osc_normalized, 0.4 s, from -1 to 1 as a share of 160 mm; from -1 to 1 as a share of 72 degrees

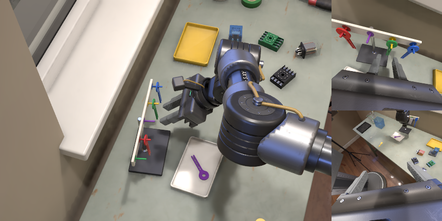R 463 0 376, -12 72 -68, 99 16 -1, 110. L 640 546 112, 41 57 -71, 81 -58 0, 32. Camera -34 809 1191, 52 -20 -83, -43 -90 -6

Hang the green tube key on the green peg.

[0.000, 0.000, 0.000, 0.000, 0.000, 0.000, -1.00, 0.035, 0.047, 0.004, 0.000, 0.000, 0.000, 0.42]
